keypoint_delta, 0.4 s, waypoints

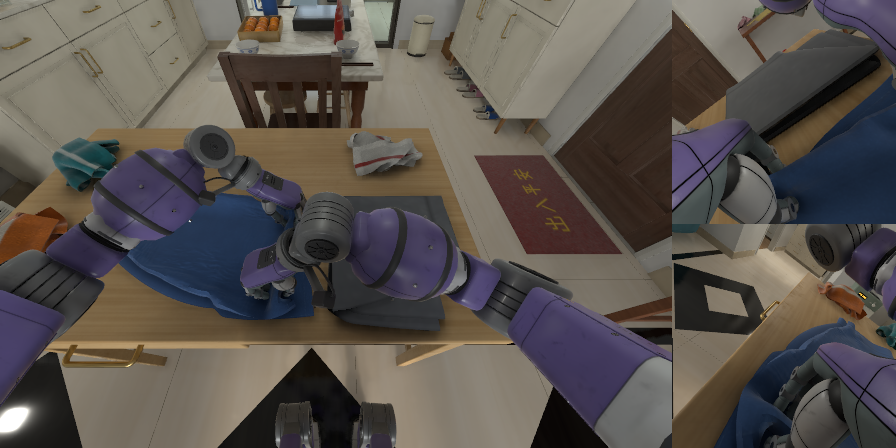R -118 439 155, 0 100 1, -100 0 -1, 25, tips 15 25 124, 21 65 125, 4 66 125, -12 67 122. L -110 440 319, 0 100 0, -100 0 0, 6, tips 17 -39 122, 21 -59 125, 4 -61 124, -13 -58 122. Base. Head 0 54. Camera 1216, 0 81 58, 100 0 0

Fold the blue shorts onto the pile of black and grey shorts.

R499504501477501498527501498t503532489i499485495m500492497r500494500 L497505499489500500515499500t498510502i500495500m500498501r501494499 B500501500 E498500
